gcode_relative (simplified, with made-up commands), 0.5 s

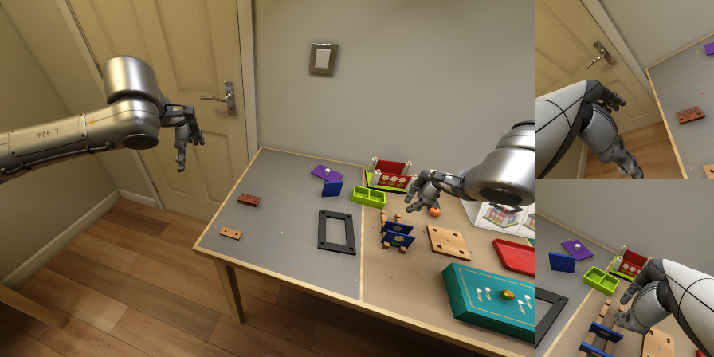R 560 -352 131, 6 20 -98, 97 -26 1, 7, tips 16 34 134, 17 67 136, 7 47 80, -11 44 71. L 603 240 239, 0 0 -100, -100 0 0, 104, tips 9 10 133, 25 -112 135, 7 -113 135, -11 -113 131. Camera 138 5 565, 75 5 -66, 7 -100 0

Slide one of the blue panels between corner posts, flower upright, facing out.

T1 G91 G1 X-14.8 Y4.2 Z-59.4 A0.6 B-0.2 C-0.1 S7.2
T2 G91 G1 X0.2 Y0.3 Z-0.2
